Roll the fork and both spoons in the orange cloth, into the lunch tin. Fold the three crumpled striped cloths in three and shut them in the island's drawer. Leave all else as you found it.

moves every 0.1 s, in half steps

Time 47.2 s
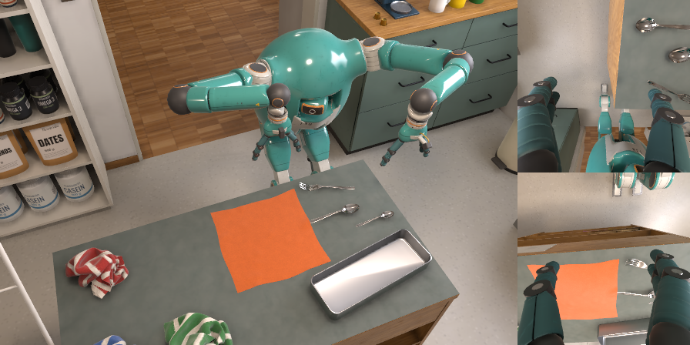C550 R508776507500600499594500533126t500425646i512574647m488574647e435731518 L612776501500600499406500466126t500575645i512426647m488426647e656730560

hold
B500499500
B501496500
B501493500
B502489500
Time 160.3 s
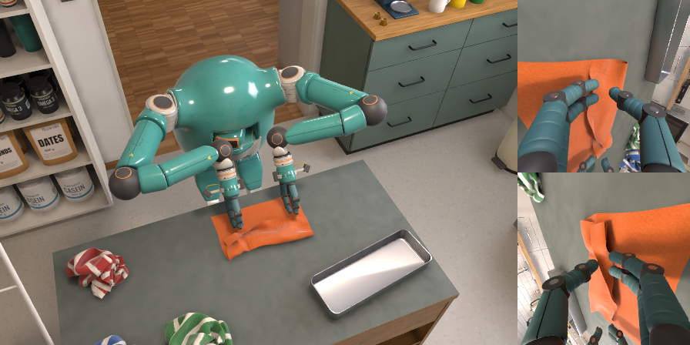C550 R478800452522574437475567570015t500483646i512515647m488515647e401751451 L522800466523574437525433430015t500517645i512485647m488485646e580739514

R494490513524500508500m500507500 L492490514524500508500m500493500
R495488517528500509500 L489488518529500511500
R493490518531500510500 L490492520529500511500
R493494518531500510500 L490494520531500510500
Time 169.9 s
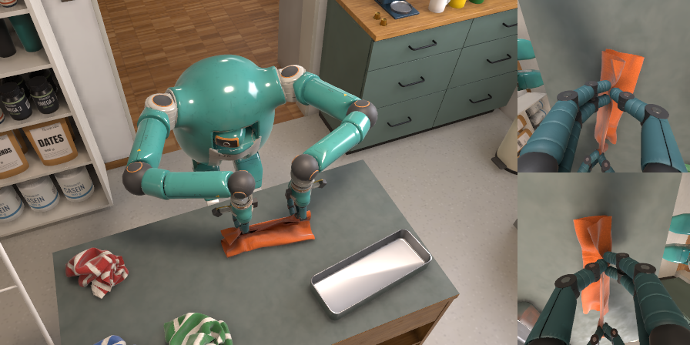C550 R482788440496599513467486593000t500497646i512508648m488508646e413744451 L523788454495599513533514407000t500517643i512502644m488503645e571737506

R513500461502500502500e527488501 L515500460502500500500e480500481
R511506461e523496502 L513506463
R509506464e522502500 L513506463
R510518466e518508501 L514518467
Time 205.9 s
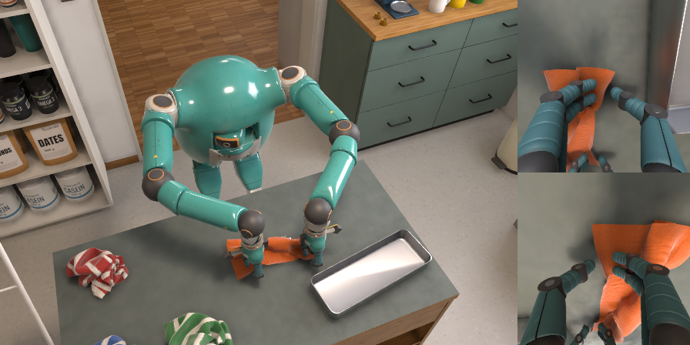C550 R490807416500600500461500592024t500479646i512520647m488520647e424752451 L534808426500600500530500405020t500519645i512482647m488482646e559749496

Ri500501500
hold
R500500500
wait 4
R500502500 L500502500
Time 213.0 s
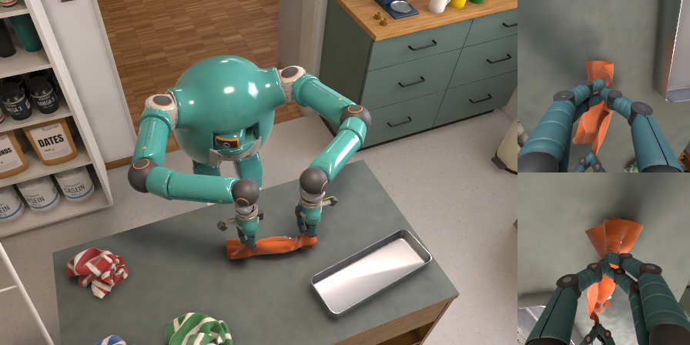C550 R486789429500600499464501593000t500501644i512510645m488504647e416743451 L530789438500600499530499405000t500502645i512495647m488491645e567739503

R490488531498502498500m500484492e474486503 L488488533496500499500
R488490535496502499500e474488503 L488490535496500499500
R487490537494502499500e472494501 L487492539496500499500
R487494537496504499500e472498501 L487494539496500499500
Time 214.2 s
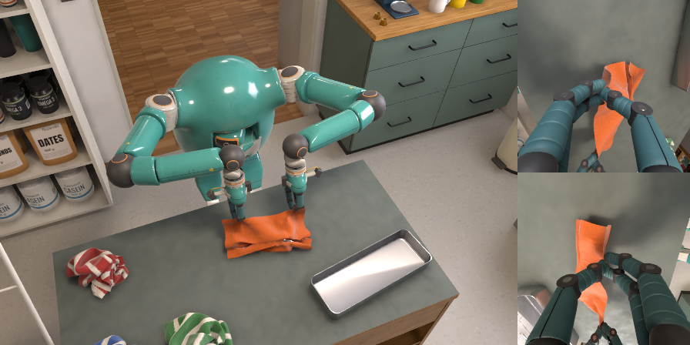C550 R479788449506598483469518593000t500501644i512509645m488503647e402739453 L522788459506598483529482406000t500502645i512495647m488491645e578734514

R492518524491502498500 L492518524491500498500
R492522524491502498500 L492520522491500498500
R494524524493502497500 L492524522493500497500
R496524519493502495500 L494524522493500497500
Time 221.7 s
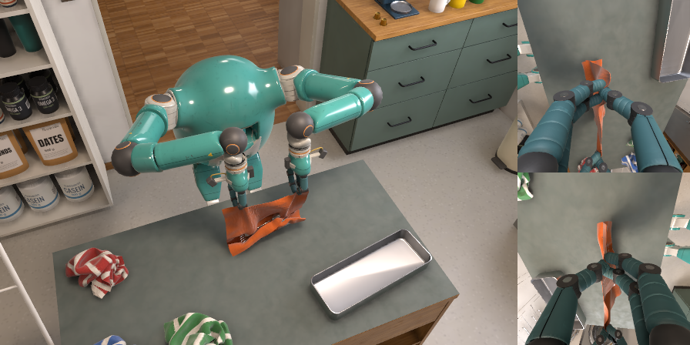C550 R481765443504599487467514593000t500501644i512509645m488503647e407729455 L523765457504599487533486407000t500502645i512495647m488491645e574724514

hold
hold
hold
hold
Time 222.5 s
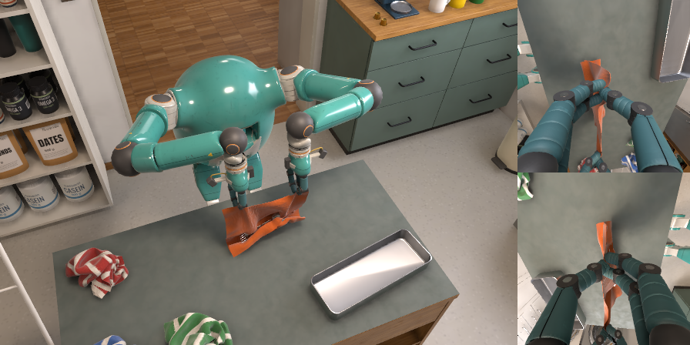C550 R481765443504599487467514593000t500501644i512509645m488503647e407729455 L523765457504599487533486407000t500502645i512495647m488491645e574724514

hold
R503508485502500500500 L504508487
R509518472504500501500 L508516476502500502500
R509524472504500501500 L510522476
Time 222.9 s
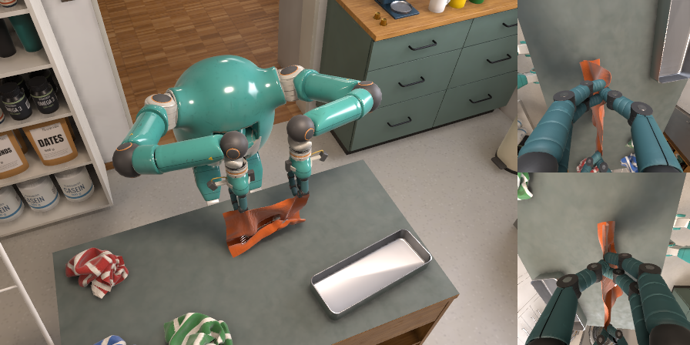C550 R482767440504599488467512594000t500501644i512509645m488503647e408731454 L524767455504599488533487407000t500502645i512495647m488491645e574725513

R506522480 L507524482502500502500
R502524491502500500500 L503524493
R500526500 L498526502502500500500
R496528509e491508498 L496530511
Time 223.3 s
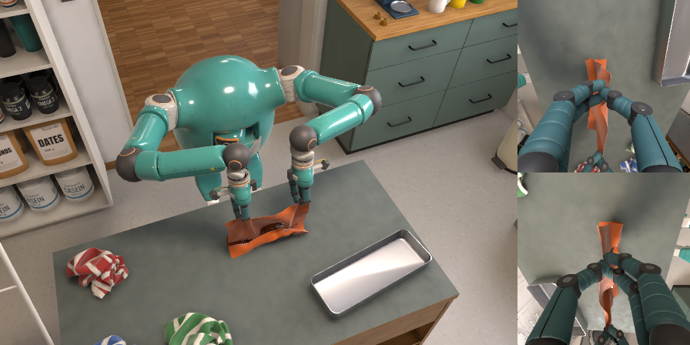C550 R483772438504599490467511594000t500501644i512509645m488503647e409734453 L525772453504599490533489406000t500502645i512495647m488491645e574728512

R492532520e487508498 L494532520
R489532529e484508499 L491532528
R486534535e484510499 L490536534
R487530537 L488530535e512504510
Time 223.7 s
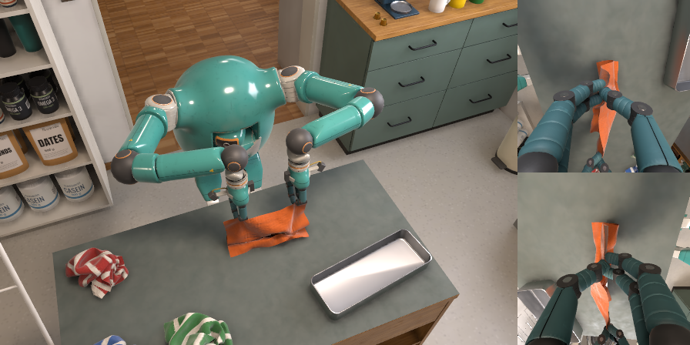C550 R481779443504599490467511594000t500501644i512509645m488503647e405736453 L523779458504599489533489406000t500502645i512495647m488491645e577731513

R487534537 L489534537e512504510
R486532535502500502500 L488532535
R488532533 L490532532
R488530531 L492530530
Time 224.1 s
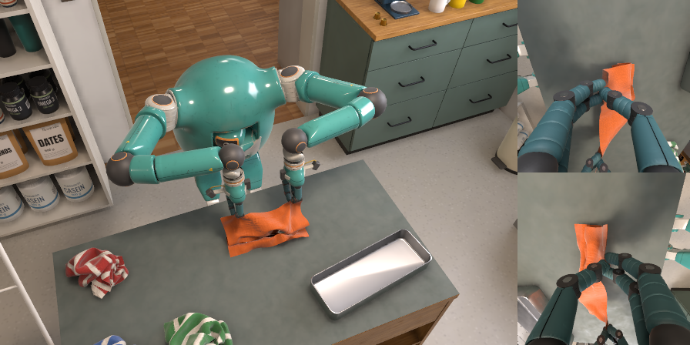C550 R478787451503599490467510594000t500501644i512509645m488503647e402738453 L521787466504599489533489406000t500502645i512495647m488491645e579732515

R490530531 L492530530
R490528532 L490530531502500502500
R488530533 L490530531
R488528533 L490528531
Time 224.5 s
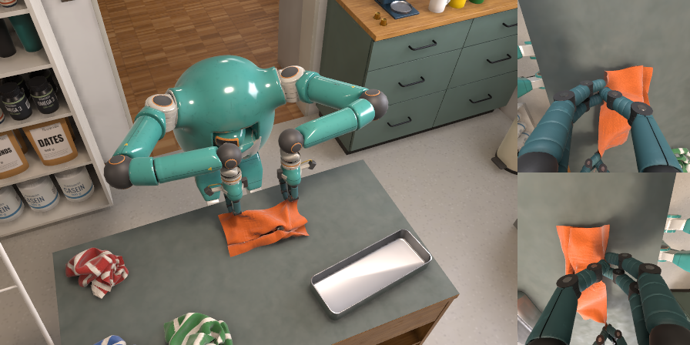C550 R475793458503599491467510594000t500501644i512509645m488503647e399741453 L519793472503599490533490406000t500502645i512495647m488491645e581735516

R488528533 L490528532
R488528533 L490528532
R488528533 L490528532
R488528535 L490528532
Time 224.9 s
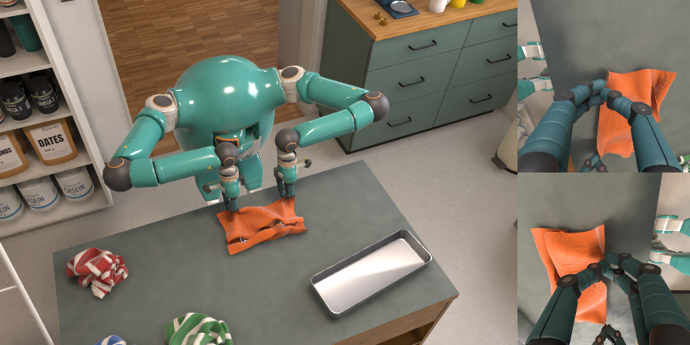C550 R473799465504599490467510594000t500501644i512509645m488503647e398743452 L516799479503599490533489406000t500502645i512495647m488491645e582737516

R490526532 L492526530
R494514520 L496514519
R497504507 L497504507
hold
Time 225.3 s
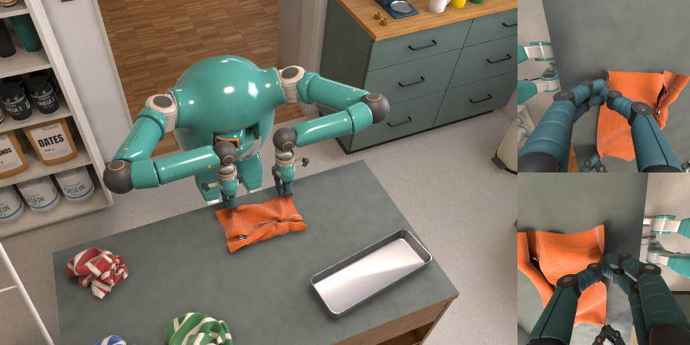C550 R471803470504599491467510594000t500501644i512509645m488503647e398745452 L515803483503599490533490406000t500502645i512495647m488491645e583739516

hold
hold
hold
hold
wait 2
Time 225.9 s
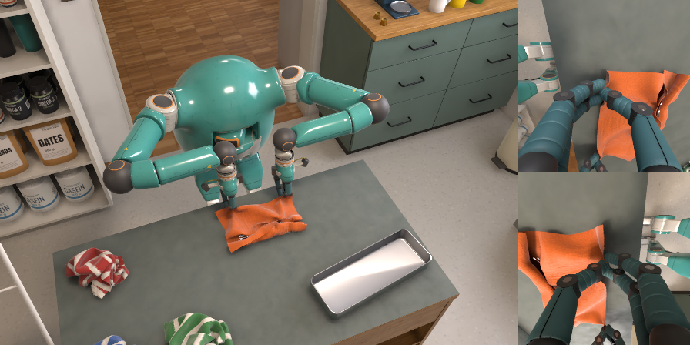C550 R471803470503600491467510594000t500501644i512509645m488503647e398745452 L515803483503599490533490406000t500502645i512495647m488491645e582739516

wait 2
Lt500492495i500509495m500505498
Lt500507499i500496498m500496500
Lt500519501i500486500m500489502
Lt500520501i500484500m500487502
Lt500516501i500486500
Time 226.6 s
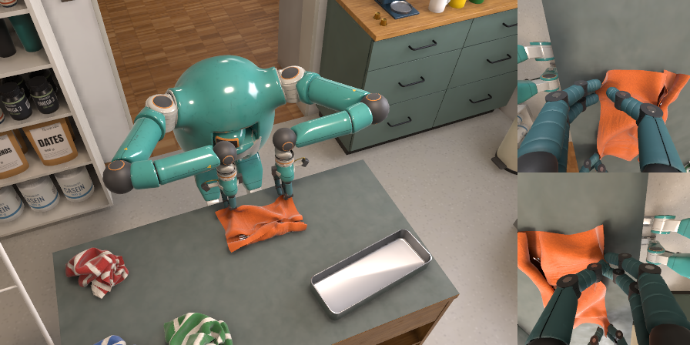C550 R471803470503600491467510594000t500501644i512509645m488503647e398745452 L515803483503599490533490406020t500519645i512483647m488481646e582739516

Lt500507500i500494500m500495500
Lt500502500m500499500
hold
Lt500499500
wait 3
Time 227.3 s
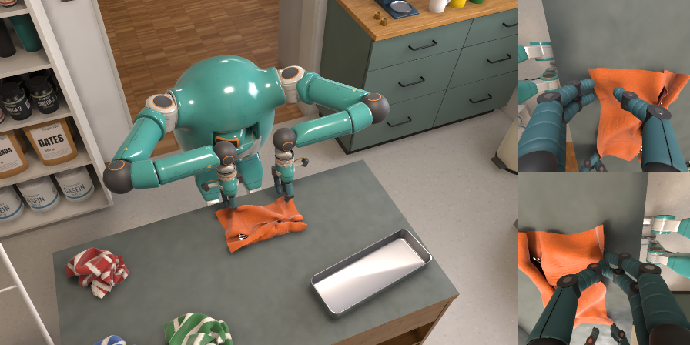C550 R471803470503600491467510594000t500501644i512509645m488503647e398745452 L515803483503599490533490406026t500522645i512479646m488479647e582739516

hold
hold
L499480504
L499460506500502498500e500472508
L499458494e494474503
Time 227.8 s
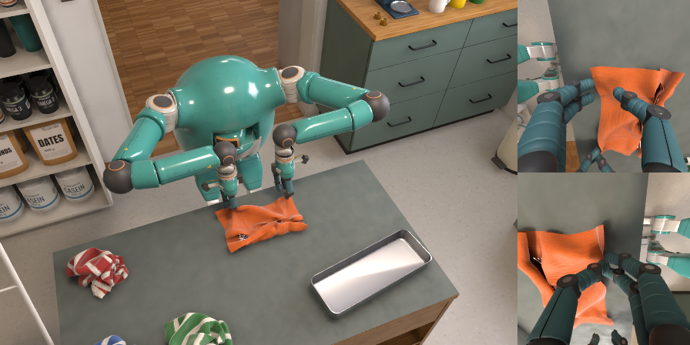C550 R471803470503600491467510594000t500501644i512509645m488503647e398745452 L515798484504599490533489406026t500522645i512479646m488479647e582736517

L499464476504500501500e489482496
L498468445
L495474420504500501500
L493484412506500501500
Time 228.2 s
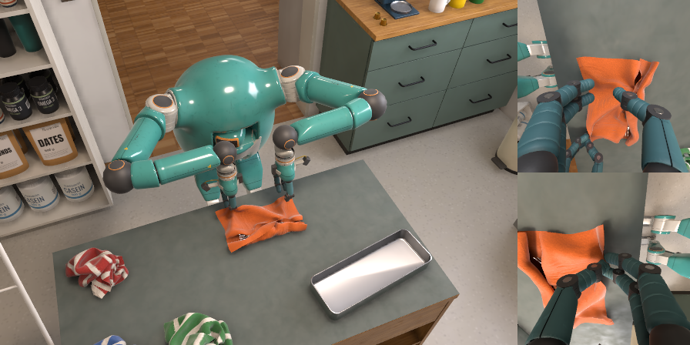C550 R471803470503600491467510594000t500501644i512509645m488503647e398745452 L514791473503600493533493406026t500522645i512479646m488479647e578734514

L492492418506500501500
L490498427504500501500
L489502431502500502500
L487504431502500502500
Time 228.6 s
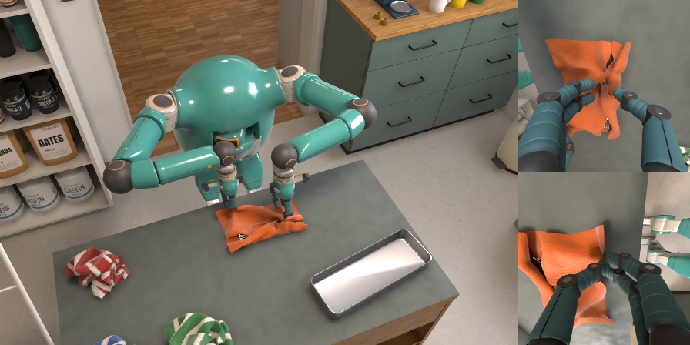C550 R471803470503600491467510594000t500501644i512509645m488503647e398745452 L512790457501600498533498406026t500522645i512479646m488479647e569736505

L486504440504500501500
L491504463
hold
hold
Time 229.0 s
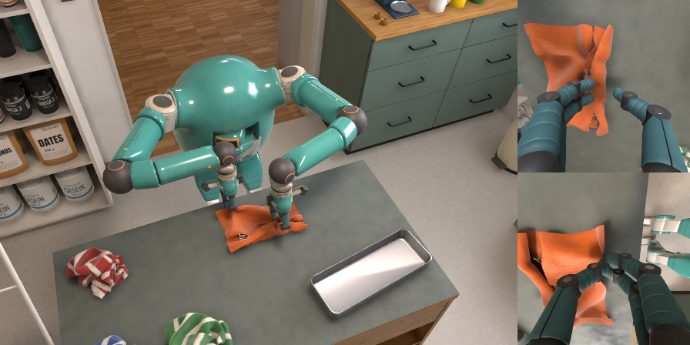C550 R471803470503600491467510594000t500501644i512509645m488503647e398745452 L510791448501600500533500405026t500522645i512479646m488479647e563737501

hold
hold
L497508515500484502500
L496518529500470502500
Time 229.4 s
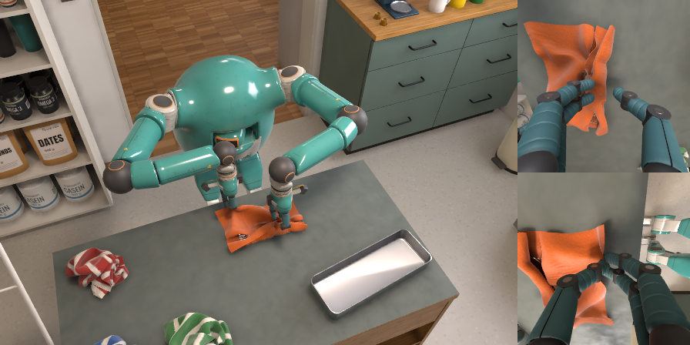C550 R471803470504600491467510594000t500501644i512509645m488503647e398745452 L510792450500600500537500407026t500522645i512479646m488479647e564738501

L496524531500466500500
L497522525498468500500
L497522515500472500500
L498522509500480502500
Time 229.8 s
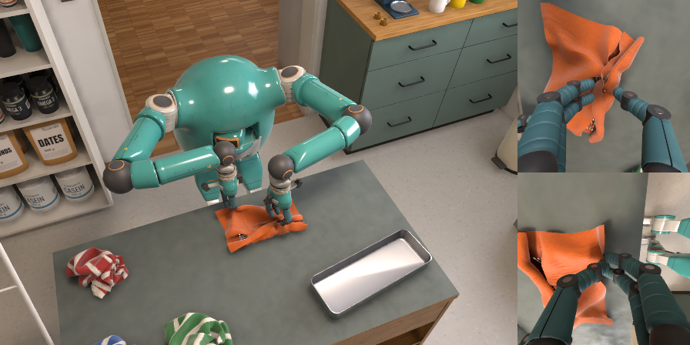C550 R471803470504600491467510594000t500501644i512509645m488503647e398745452 L509797455500600499558499419026t500522645i512479646m488479647e567739503

L499524504500488502500e504506501
L500524502500494500500e500500500
L500522500500496500500e500506498
L500520500
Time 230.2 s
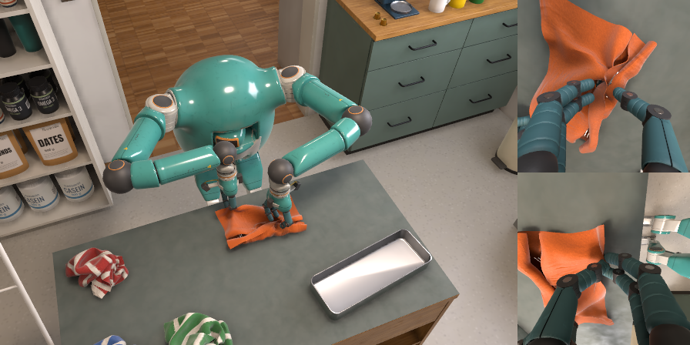C550 R471803470504600491467510594000t500501644i512509645m488503647e398745452 L509802455500600499563500423026t500522645i512479646m488479647e567740503

L500514500500498500500
hold
Lt500501501
hold
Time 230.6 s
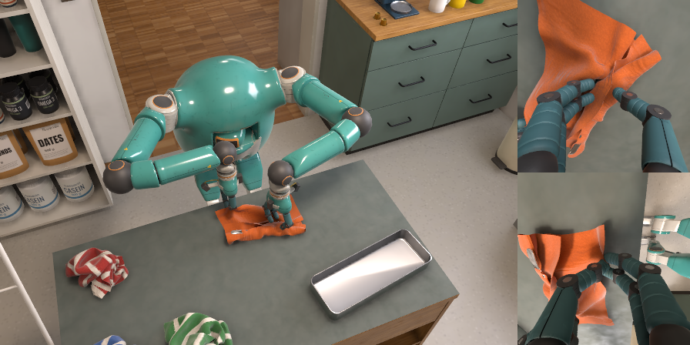C550 R471803470504600491467510594000t500501644i512509645m488503647e398745452 L509803455500600499564499423026t500522645i512479646m488479647e568741503

hold
hold
hold
Lt500497500i500503500m500503500
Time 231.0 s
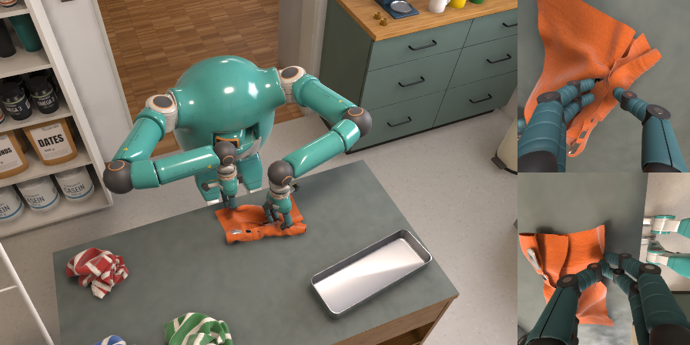C550 R471803470503600491467510594000t500501644i512509645m488503647e398745452 L509803455500600499564499423026t500522645i512479646m488479647e568741503

Lt500495500i500505500m500505500
hold
Lt500495500i500505500m500505500
Lt500495500i500505500m500505500
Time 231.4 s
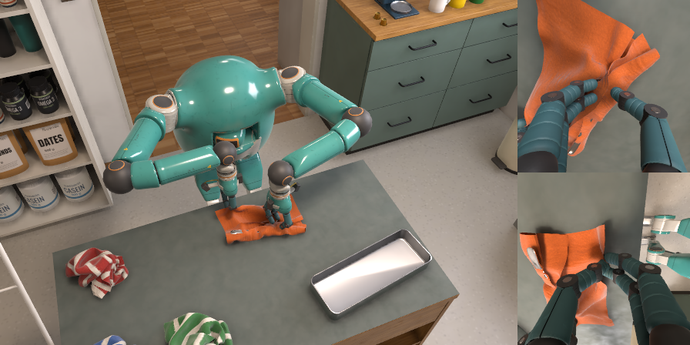C550 R471803470503600491467510594000t500501644i512509645m488503647e398745452 L509803455500600499564499423017t500518646i512484647m488484647e568741503

Lt500495500i500505500m500505500
Lt500495500i500505500m500505500
Lt500495500i500505500m500505500
Lt500495500i500505500m500505500
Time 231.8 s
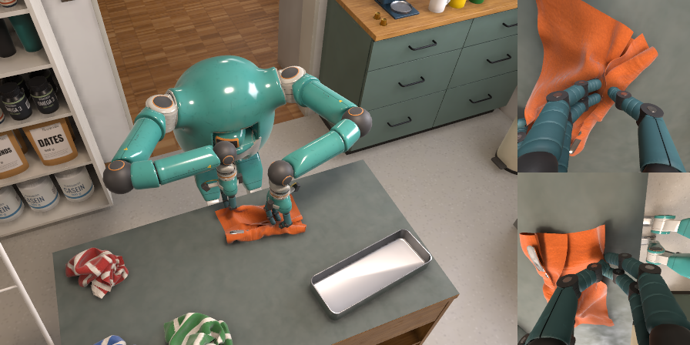C550 R471803470503600491467510594000t500501644i512509645m488503647e398745452 L509803455500600499564499423008t500514646i512489647m488489647e568741503

Lt500494500i500505500m500505500
Lt500493499i500505500m500506499
Lt500492499i500505500m500501499
Lt500497499i500505500
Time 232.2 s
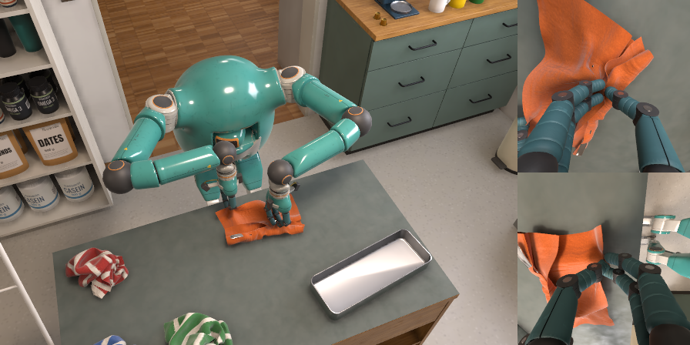C550 R471803470504600491467510594000t500501644i512509645m488503647e398745452 L509803455500600499564499423000t500509646i512494647m488492647e568740503

Lt500498499i500504499m500501499
Lt500493497i500506497m500508498
Lt500486493i500510494m500513495
Lt500481490i500514492m500516493
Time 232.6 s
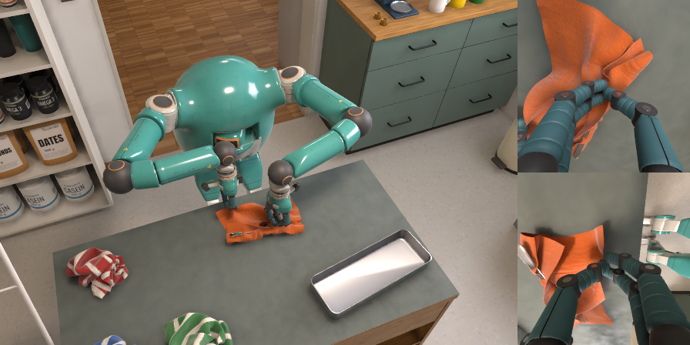C550 R471803470504600491467510594000t500501644i512509645m488503647e398745452 L509803455500600499564499423000t500506645i512497646m488494646e568741503

hold
Lt500486492
hold
hold
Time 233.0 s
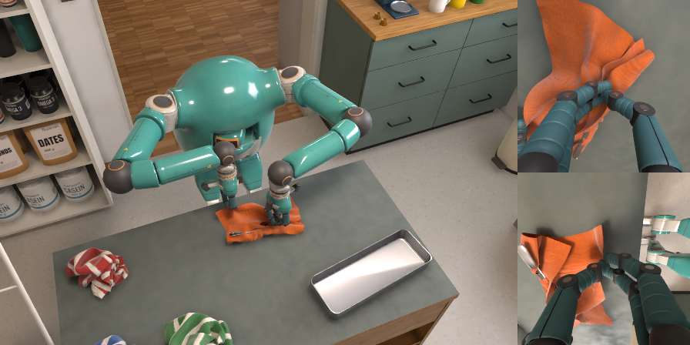C550 R471803470504600491467510594000t500501644i512509645m488503647e398745452 L509803456499600499564500423000t500502643i512503643m488495646e568741503

hold
Li500507497
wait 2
Li500507496
L500500498t500487492
L500494498500504500500
L501488496500506500500
L501484494500506500500t500489494i500505497m500511495
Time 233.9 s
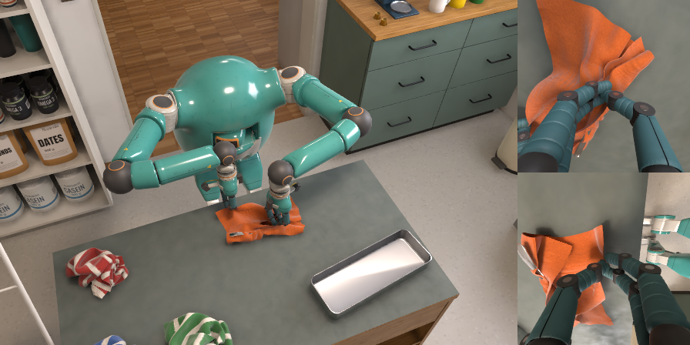C550 R471803470504600491467510594000t500501644i512509645m488503647e398745452 L509802455499600499562500422000t500502643i512503643m488496645e567740503

L501482496502506500500t500495498i500501500m500506498
L502484498502506500500t500497499i500500501m500505499
L501484496500506500500m500505498
L501484496500506498500t500496498i500501499
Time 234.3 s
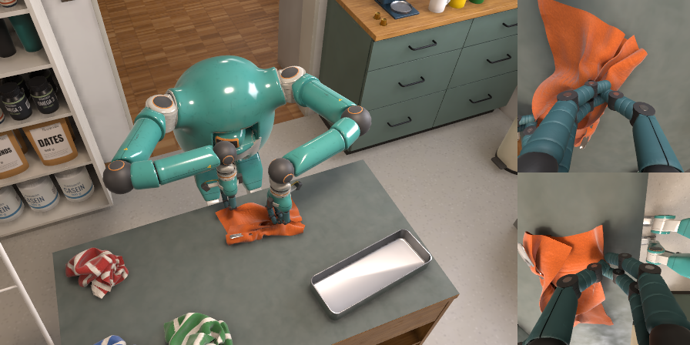C550 R471803470504600491467510594000t500501644i512509645m488503647e398745452 L509798454499600500559500419000t500503644i512502644m488496646e567739503

L501484496500506498500t500495498i500502499m500506497
hold
hold
hold
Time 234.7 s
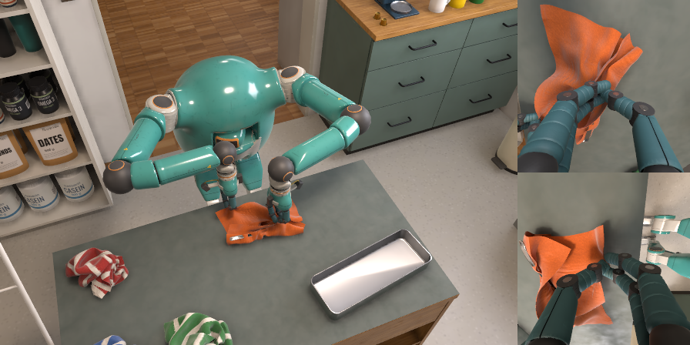C550 R471803470504600491467510594000t500501644i512509645m488503647e398745452 L509796454500600500556500417000t500502644i512502644m488496646e566738502

hold
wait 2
L503500495
L504498491500502500500
L506498489500504500500
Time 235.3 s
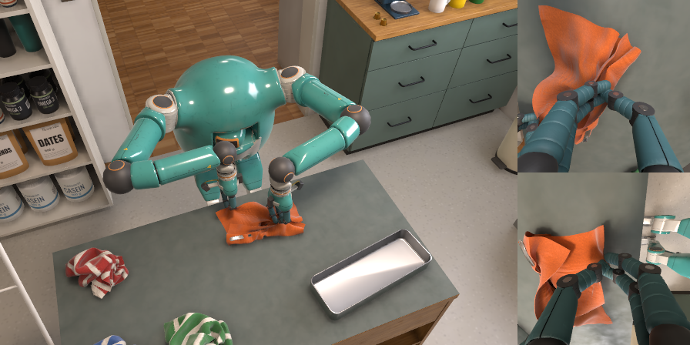C550 R471803470504600491467510594000t500501644i512509645m488503647e398745452 L510796453500600500556500417000t500502644i512502644m488496646e566738502

L504500489500504500500
L504500491
L506500491500502500500
L506498489500504500500
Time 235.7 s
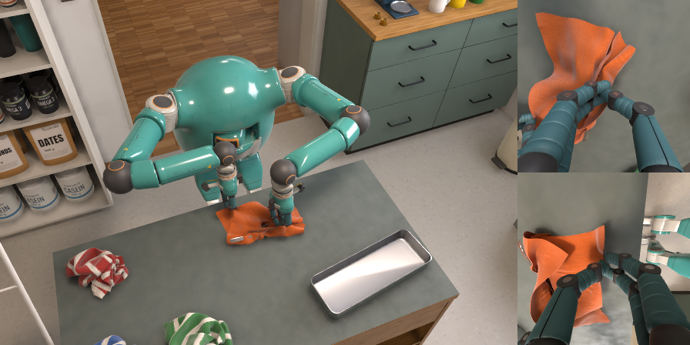C550 R471803470504600491467510594000t500501644i512509645m488503647e398745452 L511796450500600500554500416000t500502644i512502644m488496646e565739502

L504500489500504500500
L504500489500502500500
L506500491500502500500
L506500491500504500500
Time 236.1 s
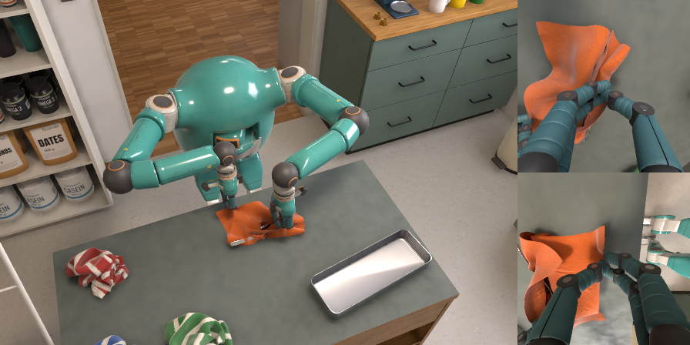C550 R471803470504600491467510594000t500501644i512509645m488503647e398745452 L512796448500600500552500415000t500502644i512502644m488496646e565739501

L506500489
L504500489500502500500
L504500491500504500500
L506498491
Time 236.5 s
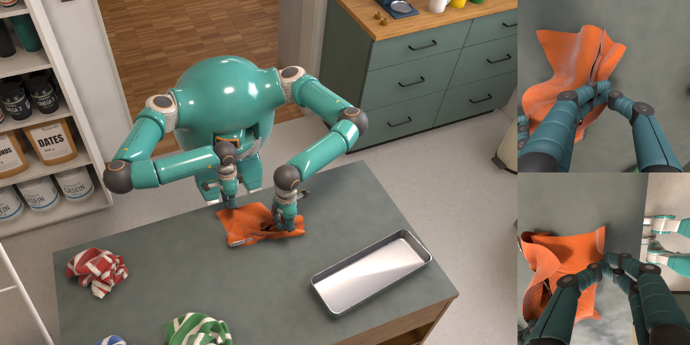C550 R471803470504600491467510594000t500501644i512509645m488503647e398745452 L513796446500600501550501413000t500502644i512502644m488496646e564740501

L506498489500502500500
L506500489500504500500
L506502489
L506502489498502500500
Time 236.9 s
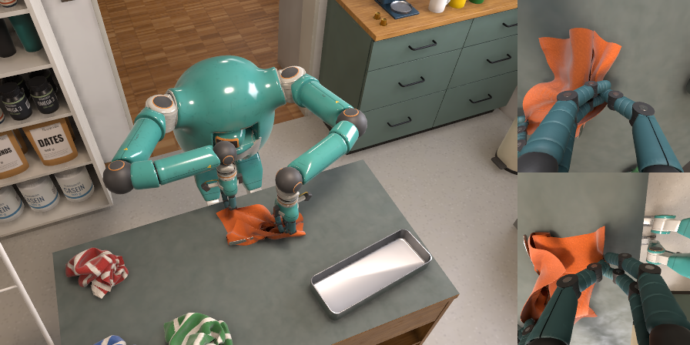C550 R471803470504600491467510594000t500501644i512509645m488503647e398745452 L514796444500600501548501412000t500502644i512502644m488495646e563740500

L506502489498502500500t500493497i500503499m500508497
L506502489500504500500t500491496i500505498m500510496
L506502489t500489494i500507497m500512495
L504502489500502498500t500491495i500507497m500510495
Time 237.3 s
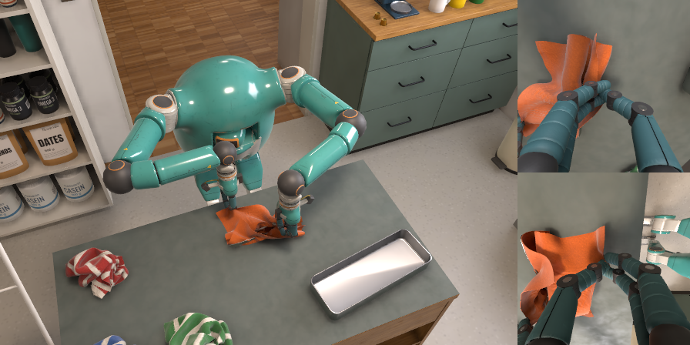C550 R471803470504600491467510594000t500501644i512509645m488503647e398745452 L516797442499600501546501411000t500501644i512501645m488498646e563741500

L504504491500502498500t500489494i500508496m500510495
L504504491500504500500t500487492i500510495m500512494
L504504489t500486492i500511495
L504504489500502500500
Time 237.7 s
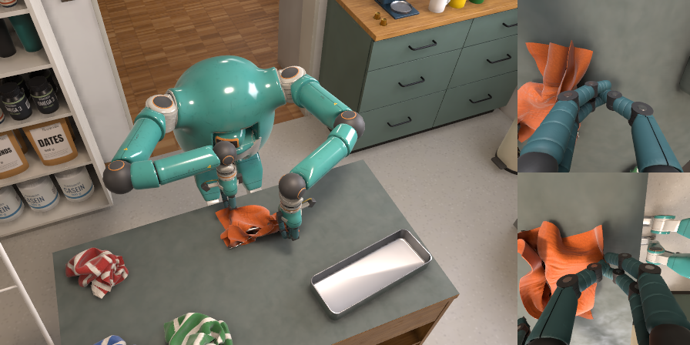C550 R471803470503600491467510594000t500501644i512509645m488503647e398745452 L517797440500600501544501410000t500501643i512502644m488499645e561741499

L504504491500502500500t500501501i500496501m500499500
L502504491500504500500t500503502i500495502m500498501
L504504489t500504501i500494502m500497501
L504504491498502500500
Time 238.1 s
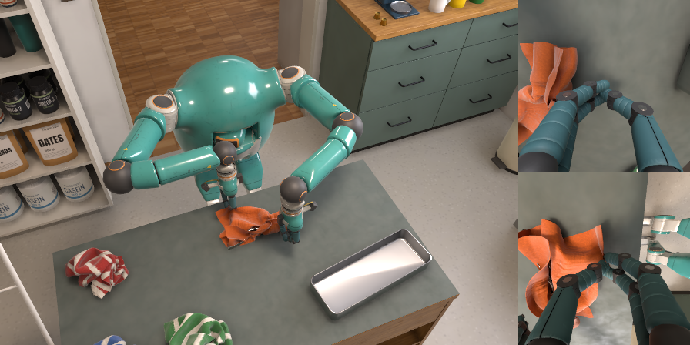C550 R471803470503600491467510594000t500501644i512509645m488503647e398745452 L517798437500600501542501409000t500502644i512500645m488497647e560742498

L503504493t500504500i500495501
L501502496500502500500
Lt500502500m500500499
Li500496501
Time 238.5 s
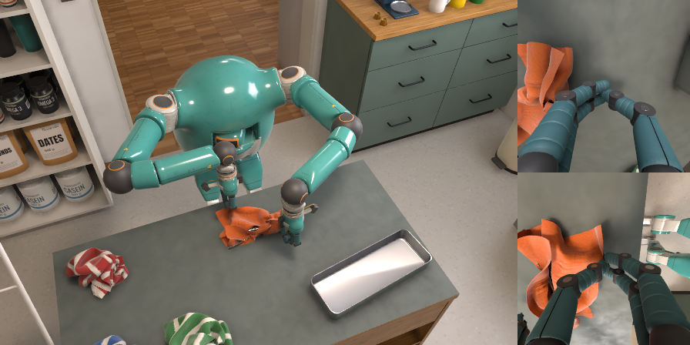C550 R471803470503600491467510594000t500501644i512509645m488503647e398745452 L518799436500600501541500409000t500503643i512500644m488497646e560742498

Li500496502
Lt500503500i500495502
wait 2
Lt500503501i500494503m500499501
Lt500503501
Lt500504501
Li500493503
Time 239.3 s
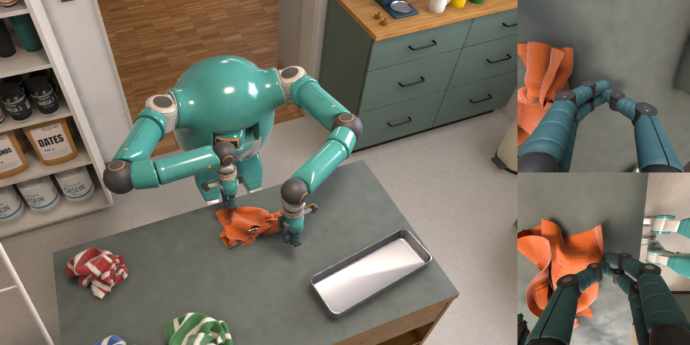C550 R471803470503600491467510594000t500501644i512509645m488503647e398745452 L518799436500600500541500409000t500504642i512500644m488497646e560742498

hold
Lt500504501
hold
Li500493502
Lt500502500i500498500
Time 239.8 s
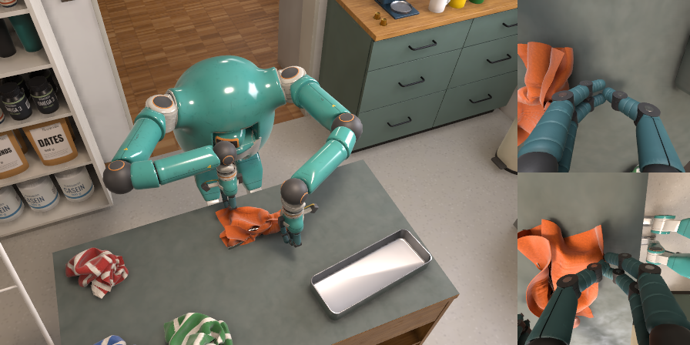C550 R471803470503600491467510594000t500501644i512509645m488503647e398745452 L518799436500600500541500409000t500507643i512494647m488496646e560742498

Lt500496498i500505498m500503498
Lt500488494i500511495m500509495
Lt500484492i500514494m500512494
L502492502t500489494i500509496m500509496
